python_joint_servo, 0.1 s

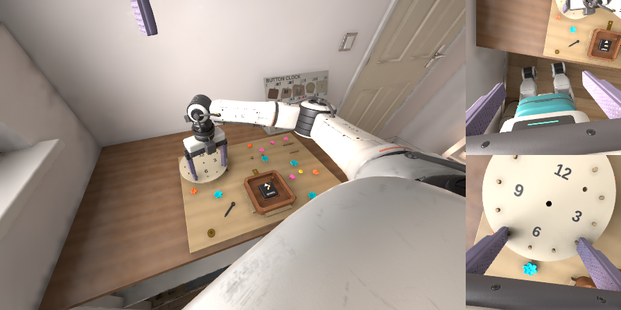R joints 74 40 -78 90 -102 92 51, 507 -215 74, 0 0 -100, -5 -100 0, 115. L joints 150 -3 -103 54 -31 113 -117, 340 -30 531, 0 0 -100, 0 -100 0, 128. Torso joints 328. Base. Camera 135 -50 540, 57 -43 -70, -60 -80 0
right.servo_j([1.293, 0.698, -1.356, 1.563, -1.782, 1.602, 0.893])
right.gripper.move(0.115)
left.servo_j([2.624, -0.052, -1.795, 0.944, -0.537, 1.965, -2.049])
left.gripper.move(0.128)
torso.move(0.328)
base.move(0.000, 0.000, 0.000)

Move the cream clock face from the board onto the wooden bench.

right.servo_j([1.312, 0.591, -1.359, 1.533, -1.790, 1.627, 0.966])
right.gripper.move(0.106)
